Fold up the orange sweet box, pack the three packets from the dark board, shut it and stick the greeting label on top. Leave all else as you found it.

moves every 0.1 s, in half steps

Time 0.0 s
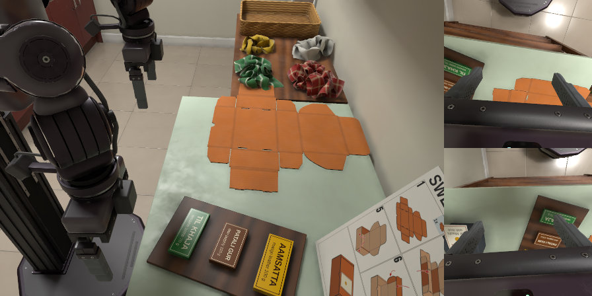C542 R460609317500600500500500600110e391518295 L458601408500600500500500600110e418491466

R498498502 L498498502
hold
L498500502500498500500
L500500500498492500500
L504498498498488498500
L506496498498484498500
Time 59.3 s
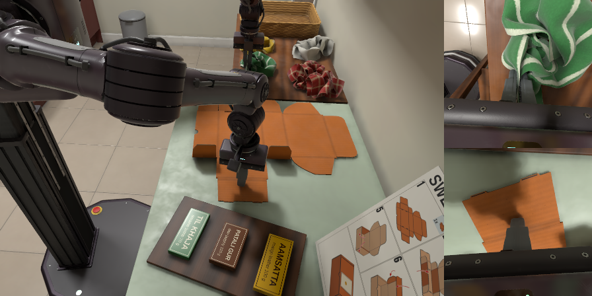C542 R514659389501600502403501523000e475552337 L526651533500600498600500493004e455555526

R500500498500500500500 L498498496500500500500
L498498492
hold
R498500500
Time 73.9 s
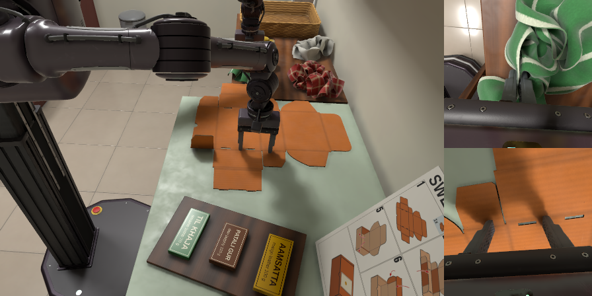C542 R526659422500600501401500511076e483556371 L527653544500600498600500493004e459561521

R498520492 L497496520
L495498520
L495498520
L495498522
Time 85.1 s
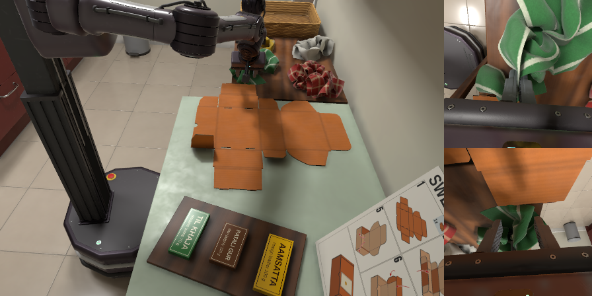C542 R523646510503582557400500505050e485564409 L527647535500600500600500494004e465554568

R498550500
R498542502
R496530500
R498518500500500500500 L498496498
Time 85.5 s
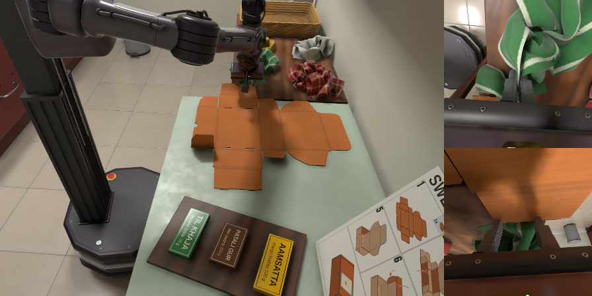C542 R523656511503582557400500504050e484569411 L527647535500600500600500494004e465554568

R498512498 L509488489e513492477
R498512498 L521482483e518482461
R498516498 L527480478
R498520496 L529478478
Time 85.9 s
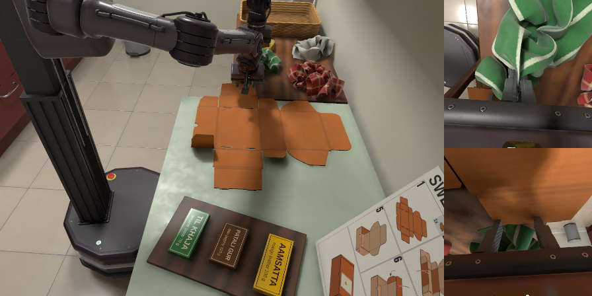C542 R524657511503581558400500504049e484571412 L531644532500600500600500494004e468551562

L529478480
L529482482
L529482482e515494447
R496520498 L527480482e513490443
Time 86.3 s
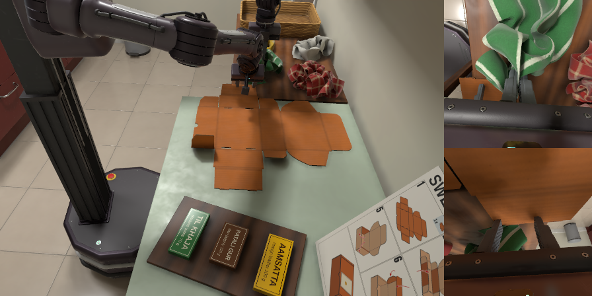C542 R524657511503581559400500505049e484571412 L539639527499600500600501494004e471550552

L525480486
L520480493500500498500
L514484499
L508484506
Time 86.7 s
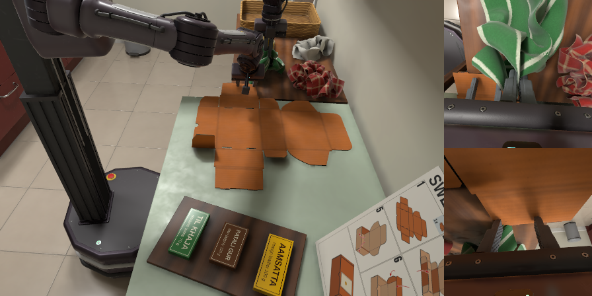C542 R524657511503581559400500504049e484571412 L543635526500600500600500494004e472549544

L504486508
L504488508
L506488508
L504488506
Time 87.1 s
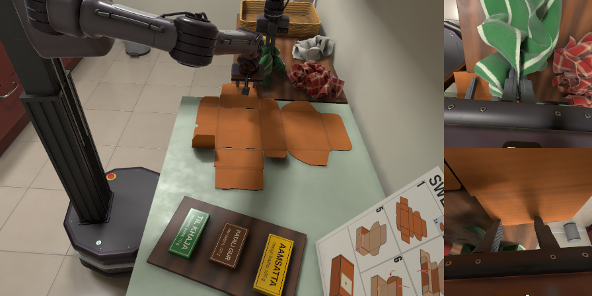C542 R524657510503581558400500504050e484571412 L545633527500600500600500494004e473549542

L502490506
L502490508
L502490508
L502490508
